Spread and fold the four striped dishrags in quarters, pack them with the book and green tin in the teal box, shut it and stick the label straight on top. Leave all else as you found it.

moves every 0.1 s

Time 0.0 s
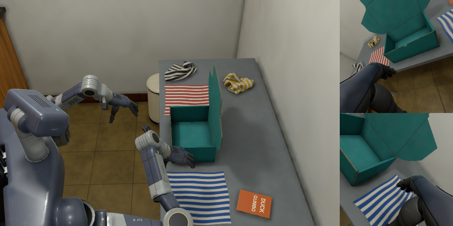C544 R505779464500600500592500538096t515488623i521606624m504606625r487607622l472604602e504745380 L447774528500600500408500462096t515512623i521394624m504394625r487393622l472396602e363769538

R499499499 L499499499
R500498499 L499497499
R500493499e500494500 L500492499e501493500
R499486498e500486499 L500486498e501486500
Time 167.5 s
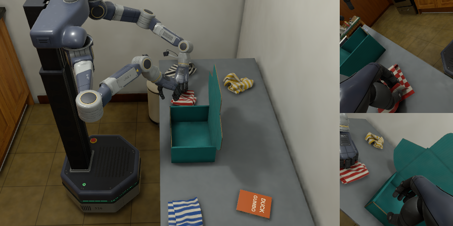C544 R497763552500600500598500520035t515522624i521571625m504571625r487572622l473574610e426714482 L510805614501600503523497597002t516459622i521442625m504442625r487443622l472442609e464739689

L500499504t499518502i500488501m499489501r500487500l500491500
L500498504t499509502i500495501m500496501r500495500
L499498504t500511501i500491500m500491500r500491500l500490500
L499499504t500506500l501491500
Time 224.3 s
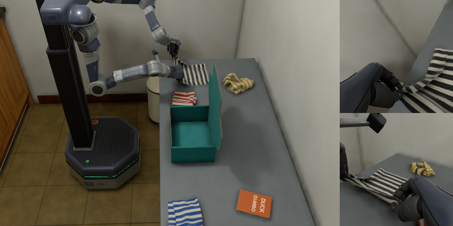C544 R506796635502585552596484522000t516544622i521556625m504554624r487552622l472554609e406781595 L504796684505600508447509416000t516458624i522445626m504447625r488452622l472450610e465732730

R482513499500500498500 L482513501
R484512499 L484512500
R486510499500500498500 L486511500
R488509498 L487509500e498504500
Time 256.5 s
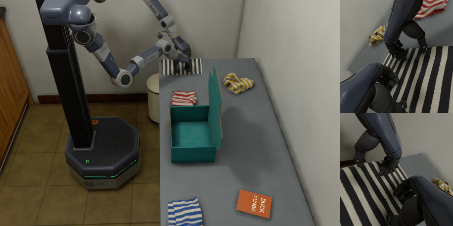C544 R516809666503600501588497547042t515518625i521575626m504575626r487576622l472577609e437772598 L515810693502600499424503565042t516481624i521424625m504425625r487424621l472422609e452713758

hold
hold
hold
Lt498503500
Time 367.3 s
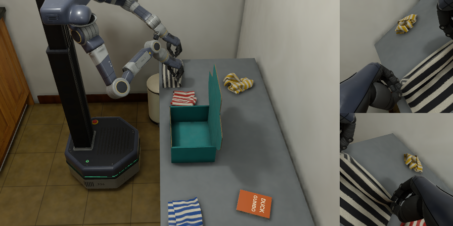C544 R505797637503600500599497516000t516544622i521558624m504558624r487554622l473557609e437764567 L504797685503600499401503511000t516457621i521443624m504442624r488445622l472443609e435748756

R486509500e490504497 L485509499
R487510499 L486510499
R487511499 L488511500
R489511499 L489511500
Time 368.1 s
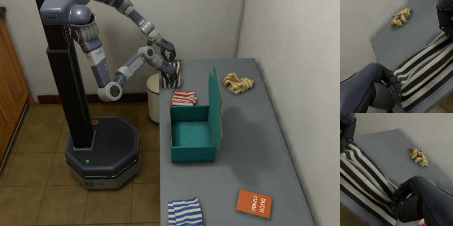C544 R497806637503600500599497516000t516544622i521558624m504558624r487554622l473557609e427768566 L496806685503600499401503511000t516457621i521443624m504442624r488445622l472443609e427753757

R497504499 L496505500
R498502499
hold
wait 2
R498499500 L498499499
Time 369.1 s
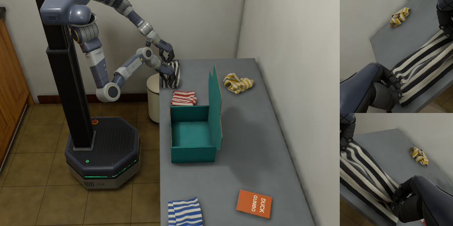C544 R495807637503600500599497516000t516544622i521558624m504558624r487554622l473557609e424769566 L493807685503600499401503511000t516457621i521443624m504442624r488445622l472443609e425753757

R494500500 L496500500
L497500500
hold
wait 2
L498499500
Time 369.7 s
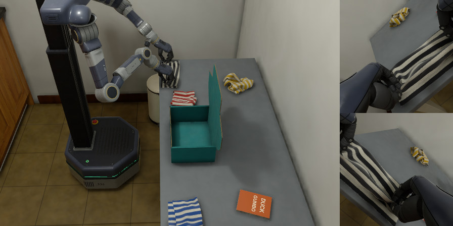C544 R493807637503600500599497516000t516544622i521558624m504558624r487554622l473557609e424769566 L492807685503600499401503511000t516457621i521443624m504442624r488445622l472443609e425753757

R498499499 L497499500t500495499
R496499499t500502499i499497499m500501500r500502500l500502500 L497499500t500499500i500502500m500499501r500498500l500498500
R495499500t499493502i500502501m500503501r500506500l500506500 L496499499t499508502i500497501m500496501r500493500l500493500
R496499500t499483503i500509501m500509501r500508499l499511500 L496500499t499517503i500491501m500491501r500488500l500489500
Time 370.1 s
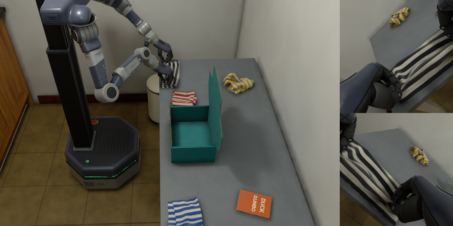C544 R492807637503600500599497516001t516542622i521558625m504559625r487557622l473559609e423770566 L491807685503600499401503511002t516458622i521442625m504441624r488443621l472440609e424753758

R496499499t499487503i500506501m500505501r500507500l500507500 L496500500t499512503i500494501m500496501r500493500l500493500
R496499499t500485501i500511500m500511500r500510500l500512500 L496499500t500515501i500489500m500490500r500490500l500490500
R496500500t500496500i500502500m500502500r500505501l500503500 L495499499t500504500i500497500m500498500r500497500l500497500
R496500500t500491500i500509500m500509500r500511500l500509500 Lt500510500i500490500m500490500r500490500l501490500
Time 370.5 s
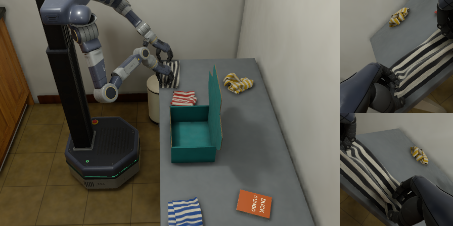C544 R491807636503600500599497516028t515525624i521568625m504569625r487567622l472571609e422770566 L490807685503600499401503511029t515475624i521431625m504431625r488431622l472429609e423754758

Rt500493500i500507500r500509500l500507500 L497499500t500507500
R498499499m500506500 L498499500
hold
hold
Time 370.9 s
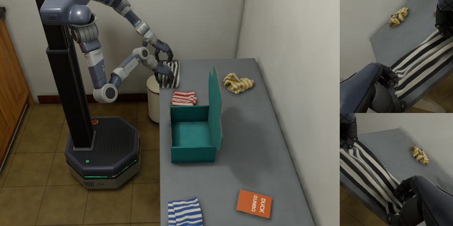C544 R490807636503600500599497516042t515519624i521575625m504575625r487576622l472578609e421770565 L489807685503600499401503511043t515482624i521424625m504424625r487424622l473422609e423754758

Rt500499500
Rt500499500i500501500m500501500l500501500
R499496500500499500500 L499496500500501499500
R500491500500498500500t500498500i500502500m500502500r500502500l500502500 L499492500
R500487500500496500500e508494494 L500487501500502498500
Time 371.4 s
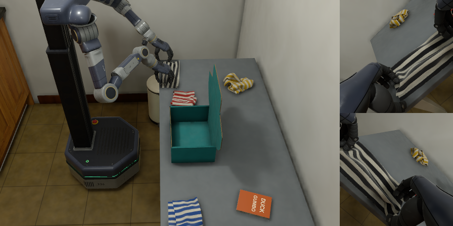C544 R490804636503600500598497518045t515517624i521577625m504577625r487577622l472579609e422769565 L489805685504600499401504513043t515482624i521424625m504424625r487424622l473422609e422753759

R500485500500495500500t500498500i500502500m500502500r500502500l500502500e509492493 L500485501500503497500
R501487500500494500500e508493493 L500485502500503497500
R501490501501491500500t500498500i500502500m500501500r500502500l500502500e507493492 L500486503500503498500
R501492504501489500500i500501500m500501500r500501500e509491491 L501486506500504498500
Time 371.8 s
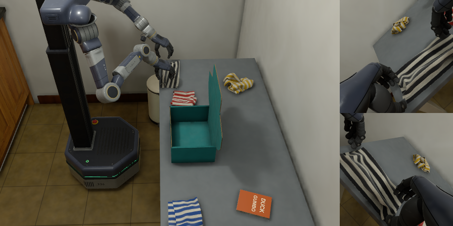C544 R491799637503600501595497530048t515515624i521579625m504579626r487579622l472582609e426766562 L490798687508600499402508518043t515482624i521424625m504424625r488424622l473422609e422750761

R502493505500487499500t500498500i500502500m500502500r500502500 L502487509500505498500
R503494506500486499500i500501500 L503488512500505499500
R503494507500485500500t500498500i500502500m500502500r500502500l501502500 L502489514500505499500
R503495509500484500500 L502490514499505499500
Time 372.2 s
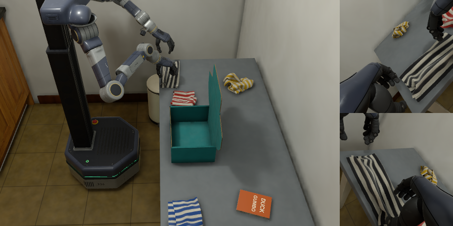C544 R493797640503600502586497550052t515513624i521580625m504581626r487581622l472583609e431761558 L491793692510599498404510525043t515482624i521424625m504424625r488424622l473422609e420743767

R503496510500484500500t500498500i500502500m500502500r500502500l500502500 L502491515499505499500
R503497510500484500500m500501500 L503492516500505499500
R503498510501483500500t500498500i500502500m500502500r500502500l500501500 L503492515500505499500e496476512
R504498509501483500500m500501500 L503491515500504499500
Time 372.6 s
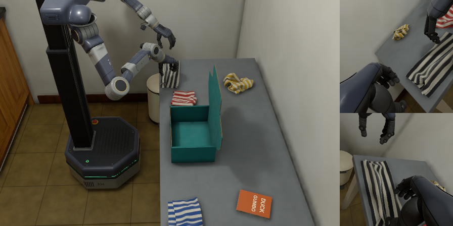C544 R495796645502600502571497571056t515512625i521582625m504583625r487583621l472585609e438755556 L493789699511599497406512532043t515482624i521424625m504424625r488424622l473422609e417734772

R504498509500484500500t500498500m500501500l500501500 L503491514500504499500
R503499510500485500500m500501500r500501500l500501500 L504491513499504499500
R502500509500485500500i500501500r500501500l500501500e516486502 L504491513499504500500
R503501509500485500500m500501500l500501500e516487503 L504491512500504500500
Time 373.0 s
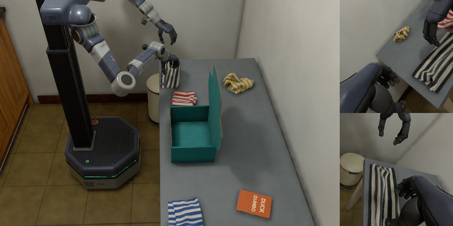C544 R496796649502600502552497586058t514510625i521583625m504583625r487584621l472586609e446748556 L495786705512599495408513538043t515482624i521424625m504424625r488424622l473422609e415723776

R503503509501485500500t501499500i500502500m500502500r500501500l500501500e514490506 L504491511500503499500
R503503509501485500500r500501500 L504492511500503499500
R503503510500485500500t500498500r500502500l500501500 L504492512500503500500
R503504511500485499500 L504492512500503500500
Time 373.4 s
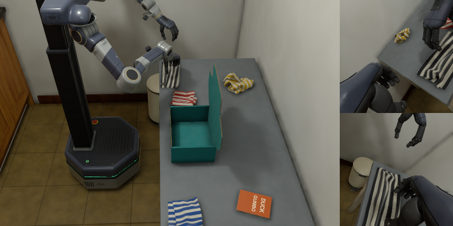C544 R498797654501600503530497595061t515509625i521585625m504585625r487586621l472588609e452745560 L498782710512599494410513543043t515482624i521424625m504424625r488424622l473422609e415713778

R503506510500485499500t500498500i500501500m500501500l500501500 L505491511500503499500
R503506509500486500500 L504492510500503499500
R503505509501488500500i500501500r500501500 L504493509500503500500e507472498
R502505507500490500500 L504494507e508476497
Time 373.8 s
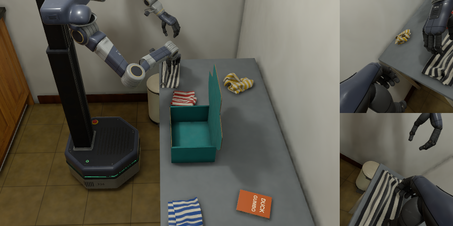C544 R500800658500600504511496599063t515508625i521586625m504586625r487587621l472589609e456745566 L500779715512599494413514547043t515482624i521424625m504424625r488424622l473422609e417701778

R501505506500491500500 L503495506500501500500e506483497
R500503504500493500500 L502496505500501500500
R500502503500496500500 L501497503
R500501501500498499500 L500498501
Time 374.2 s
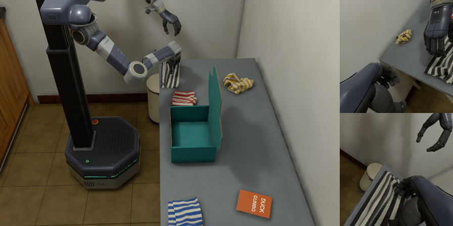C544 R501802660500600503502497600063t515508625i521586625m504586625r487587621l472588609e459745570 L501778717512599494413514547043t515482624i521424625m504424625r488424622l473422609e418696777

hold
hold
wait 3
L498500498
hold
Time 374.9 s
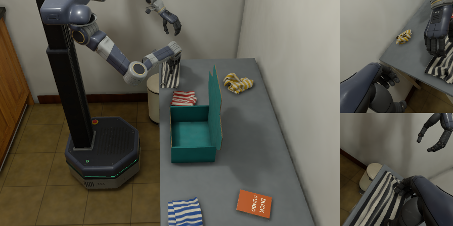C544 R501802660500600503501497600063t515508625i521586625m504586625r487587621l472588609e458745570 L501778717512599494413514547043t515482624i521424625m504424625r488424622l473422609e418696777

hold
hold
R499502499
R499505499
R499508499501501501500
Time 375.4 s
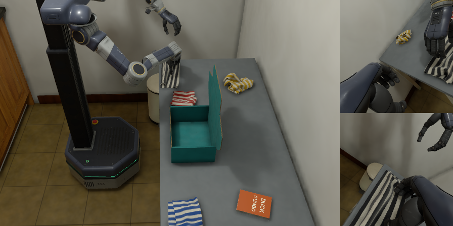C544 R501803660500600503501497600063t515508625i521586625m504586625r487587621l472588609e458745570 L501778717512599494413514547043t515482624i521424625m504424625r488424622l473422609e418696777

R500509499
R500509500500501500500
R499509500e501501502
R498508499
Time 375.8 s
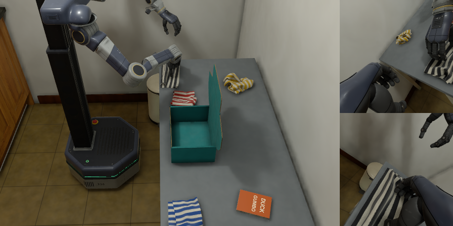C544 R501807660499600504503496600063t515508625i521586625m504586625r487587621l472588609e458747571 L501778717512599494413514547043t515482624i521424625m504424625r488424622l473422609e418696777

R499506499
hold
hold
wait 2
R499500499
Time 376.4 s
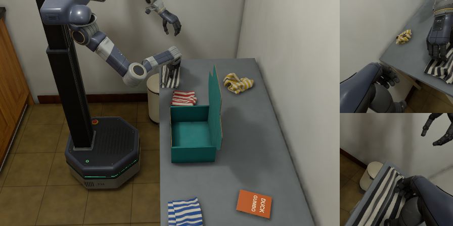C544 R501809660500600504503496600063t515508625i521586625m504586625r487587621l472588609e457748571 L501778717512599494413514547043t515482624i521424625m504424625r488424622l473422609e418696777

R499502499
R499503499
R499503499
Rt500502500i500499500m500499500r500493500l500494500
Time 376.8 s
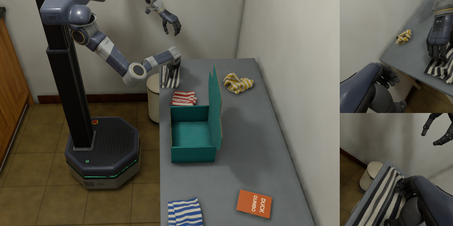C544 R501809660500600503503497600064t515507624i521586625m504586625r487587621l472588609e457748572 L501778717512599494413514547043t515482624i521424625m504424625r488424622l473422609e418696777

R499504499t500508500i500496500m500498500
Rt501514500i499493500m500496500
Rt501517499i499492500m500496499l500498500
Rt501516498i500493499m500495499r500497500l500497500
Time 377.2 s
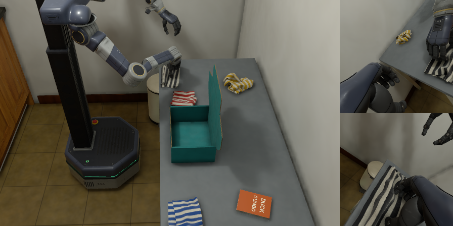C544 R501809660500600503503497600052t515514624i521580625m504582625r487580621l472582609e458747572 L501778717512599494413514547043t515482624i521424625m504424625r488424622l473422609e418696777

R499503500t501514498i500493499m500494499r500495500l500495500
Rt500511499i500493500m500493500r500493500l500494500
Rt500509499i500494500m500494500r500494500l500494500
R498503499i500495500m500495500r500494500l500494500
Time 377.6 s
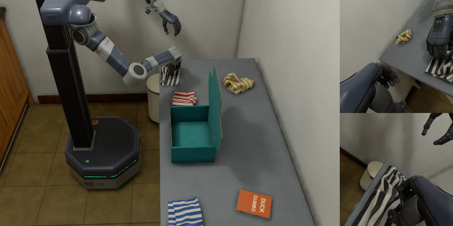C544 R501810660500600503503497600030t516528623i521571625m504575624r487573622l472575609e457748572 L501778717512599494413514547043t515482624i521424625m504424625r488424622l473422609e418696777

Rt500502500m500496500r500494500l500494500
Rt500498501r500495500
R499504499t500497501r500496500l501496500
Rm500498500
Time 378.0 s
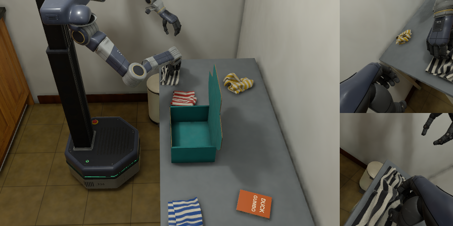C544 R501810661500600504503496600025t516529622i521568625m504570624r487566622l473568609e457748572 L501778717512599494413514547043t515482624i521424625m504424625r488424622l473422609e418696777

R498504499t500496501i500501500r500498500
Rm500499501r500499500
Rt500494502i500502501m500501501r500503500l500503500
Rt500497501i500501500r501500500l499500500
Rt500503500i500497500m500499500r500499500l500499500
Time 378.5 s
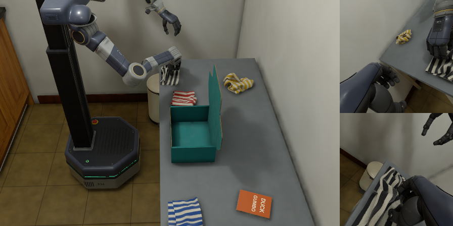C544 R501810661500600504503496600026t515529623i521570625m504570625r488567622l473569609e457748572 L501778717512599494413514547043t515482624i521424625m504424625r488424622l473422609e418696777

Rt501509499i500494499m500497499
Rt501510498i500494499
Rt501509498i500494499m500497499r500498500l500498500
Rt500506499m500497500l500497500
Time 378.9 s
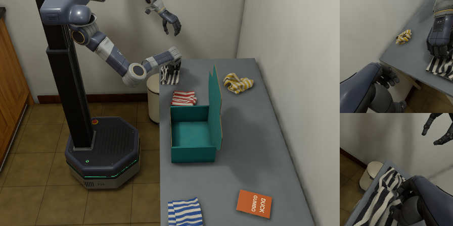C544 R501810661500600504503496600014t516537621i521564624m504567624r487565622l473567609e457748572 L501778717512599494413514547043t515482624i521424625m504424625r488424622l473422609e418696777

R499504499i500496499m500497500r500498500
Rt500503499i500496499m500497500r500498500l500498500
R499505497t500503499i500496499m500497500r500497500l500498500
hold
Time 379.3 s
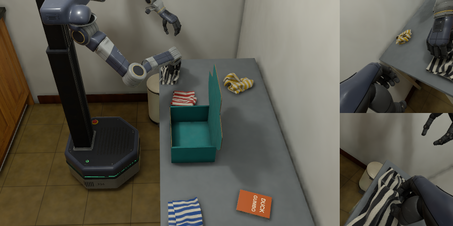C544 R501810661500600504503496600007t516541621i521561624m504563624r487562622l472564609e457748572 L501778717512599494413514547043t515482624i521424625m504424625r488424622l473422609e418696777

Ri500497500
Rt500502500l500499500
Ri500497500m500499500r500499500
Rt500503499i500496499m500498500l500498500
Rt500503499r500498500
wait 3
R499500498500500500500
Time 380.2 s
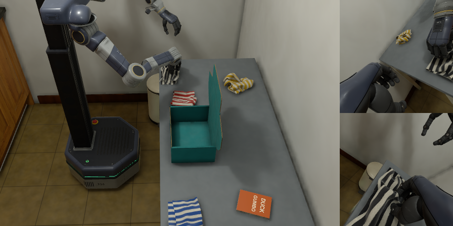C544 R501810661500600505503495600004t516541621i521560624m504561624r487558622l472561609e457749572 L501778717512599494413514547043t515482624i521424625m504424625r488424622l473422609e418696777

R499500497499500500500
R499497498t500503499m500499500l500499500
R498493498m500499500
R499489499i500497500
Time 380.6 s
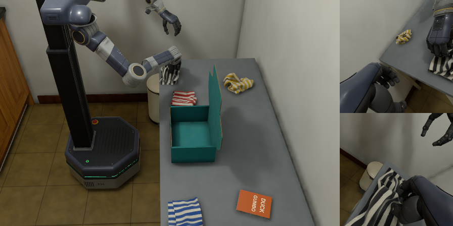C544 R501808660500600504503496600002t516542621i521558623m504560624r487558622l472560609e457748571 L501778717512599494413514547043t515482624i521424625m504424625r488424622l473422609e418696777

R499488500t500503500m500499500r500499500
R499489499
R500489499499500500500t501504499i500496499m500498500r500498500l500499500 L499500499
R500488499t501505499l500498500
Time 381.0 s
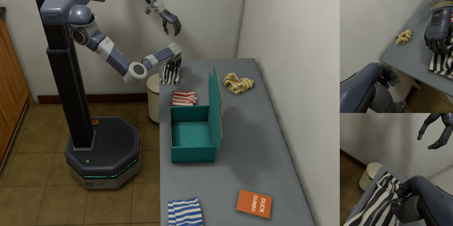C544 R501803660500600503503497600001t516543622i521558624m504559624r487557622l472559609e458746571 L501778717512599494413514547043t515482624i521424625m504424625r488424622l473422609e418696777

R499489500i500495499m500498500r500498500
R499490499m500498500
R499490499t500506498i499494498m500497499r500498500l500498500e504493499
R499491499
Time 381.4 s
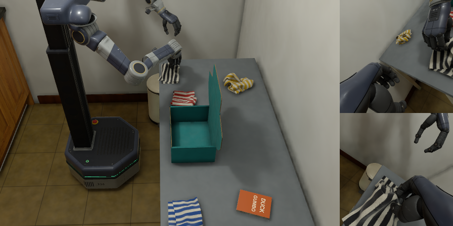C544 R501799660500600503503497600000t516543622i521558625m504558624r487555622l472557609e459743570 L501778717512599494413514547043t515482624i521424625m504424625r488424622l473422609e418696777

R500494499
Ri500494498
hold
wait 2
R499496499
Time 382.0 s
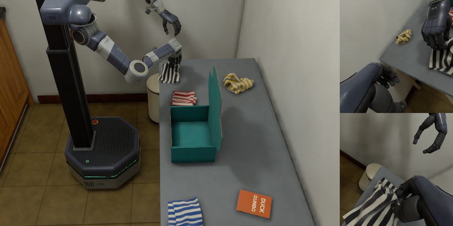C544 R501798660500600503503497600000t516543622i521558625m504558624r487554622l472556609e460743570 L501778717512599494413514547043t515482624i521424625m504424625r488424622l473422609e418696777

R499493500
R499490500
R499488500
R500487499
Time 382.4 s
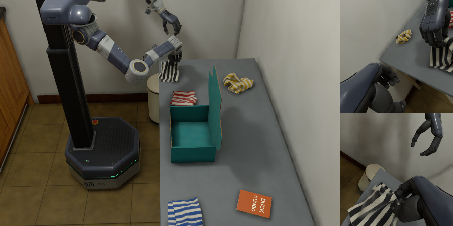C544 R501793661500600503503497600000t516543622i521558625m504558624r487554622l472556609e460741569 L501778717512599494413514547043t515482624i521424625m504424625r488424622l473422609e418696777

R501487499
R500487499
R499487500
R500489500
